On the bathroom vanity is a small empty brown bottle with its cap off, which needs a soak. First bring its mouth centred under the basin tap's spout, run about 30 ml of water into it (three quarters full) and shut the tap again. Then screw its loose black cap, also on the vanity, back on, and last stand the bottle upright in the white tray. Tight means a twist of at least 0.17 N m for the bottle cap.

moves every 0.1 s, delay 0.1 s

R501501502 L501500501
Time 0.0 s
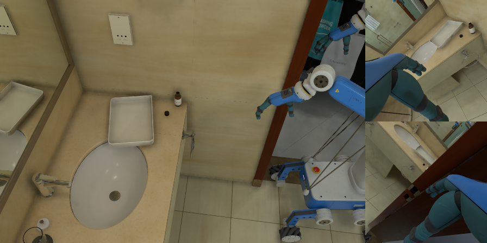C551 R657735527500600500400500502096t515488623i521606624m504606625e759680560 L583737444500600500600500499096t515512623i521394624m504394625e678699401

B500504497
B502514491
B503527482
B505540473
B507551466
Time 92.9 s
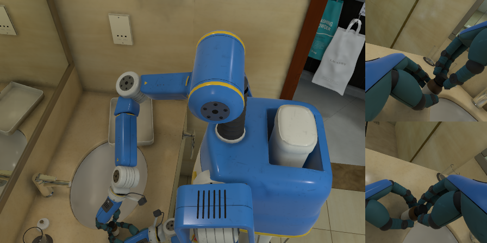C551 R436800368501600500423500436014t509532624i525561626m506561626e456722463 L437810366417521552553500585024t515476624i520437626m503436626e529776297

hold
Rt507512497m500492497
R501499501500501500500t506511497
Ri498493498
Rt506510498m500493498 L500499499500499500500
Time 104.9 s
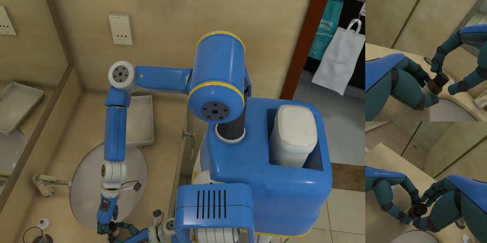C551 R436799368500600500461500408036t515522625i524572625m506572625e452707460 L437810366417521551552500585024t515476625i521437625m504437625e529776297

hold
hold
hold
hold
hold
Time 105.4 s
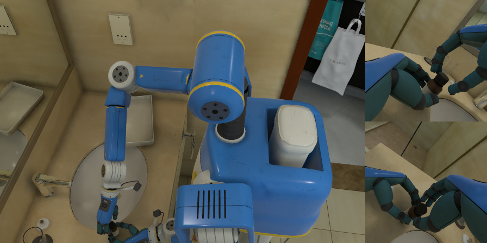C551 R436799368500600500461500408036t515522625i524572625m506572625e452707460 L437810366417521551552500585024t515476625i521437625m504437625e529776297

hold
hold
hold
hold
hold
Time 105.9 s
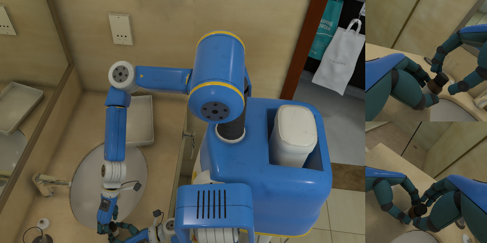C551 R436799368500600500461500408036t515522625i524572625m506572625e452707460 L437810366417521551552500585024t515476625i521437625m504437625e529776297

hold
hold
hold
hold
hold
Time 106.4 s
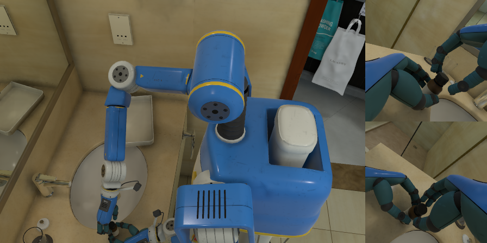C551 R436799368500600500461500408036t515522625i524572625m506572625e452707460 L437810366417521551552500585024t515476625i521437625m504437625e529776297

hold
hold
hold
hold
hold
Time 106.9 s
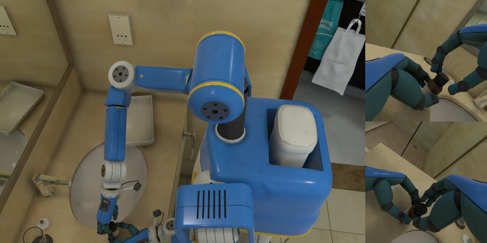C551 R436799368500600500461500408036t515522625i524572625m506572625e452707460 L437810366417521551552500585024t515476625i521437625m504437625e529776297

hold
hold
hold
hold
hold
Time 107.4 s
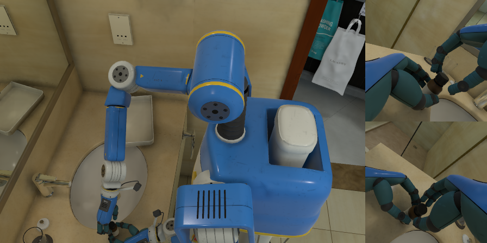C551 R436799368500600500461500408036t515522625i524572625m506572625e452707460 L437810366417521551552500585024t515476625i521437625m504437625e529776297

hold
hold
hold
hold
hold
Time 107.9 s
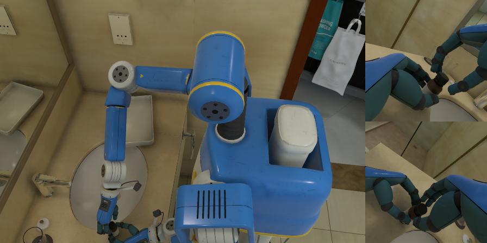C551 R436799368500600500461500408036t515522625i524572625m506572625e452707460 L437810366417521551552500585024t515476625i521437625m504437625e529776297

hold
R501499501t500506500i500494500m500494500
Rt500512500i500488500m500488500
Rt500512500i500488500m500488500
Rt500507500i500493500m500494500
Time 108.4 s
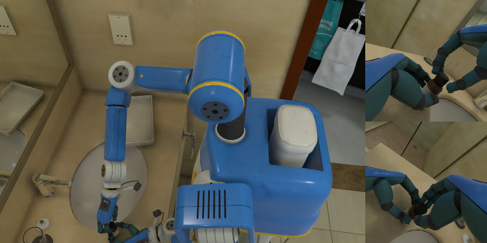C551 R436800368500600500461500408021t515529625i524565626m506565626e452707460 L437810366417521551552500585024t515476625i521437625m504437625e529776297

Rt501508497i499497498m500498498
R501499501t502519492i498492496m500494495
Rt503523490i498489495m500491494
Rt503524490i498486496m499488495
hold
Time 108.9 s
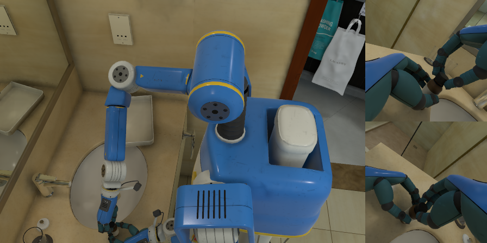C551 R436800368500600500461500408015t515534623i524565625m506562624e452707460 L437810366417521551552500585024t515476625i521437625m504437625e529776297

hold
hold
hold
hold
hold
